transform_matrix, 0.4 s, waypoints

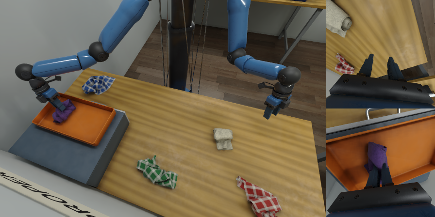R 352 -752 190, 25 16 -96, 47 84 26, 12. L 581 307 173, 25 5 -97, -28 96 -2, 41. Base. Camera 900 -262 885, -54 5 -84, 16 99 -4
right matrix: -0.846 0.472 0.249 0.352 0.517 0.841 0.159 -0.752 -0.134 0.263 -0.955 0.190; gripper: 0.012
left matrix: -0.928 -0.277 0.248 0.581 -0.273 0.961 0.049 0.307 -0.252 -0.022 -0.968 0.173; gripper: 0.041
base: 0.000 0.000 0.000

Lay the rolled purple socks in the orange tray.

right matrix: -0.846 0.457 0.275 0.344 0.515 0.834 0.197 -0.764 -0.139 0.308 -0.941 0.178; gripper: 0.009
left matrix: -0.926 -0.285 0.247 0.581 -0.284 0.958 0.042 0.308 -0.248 -0.031 -0.968 0.173
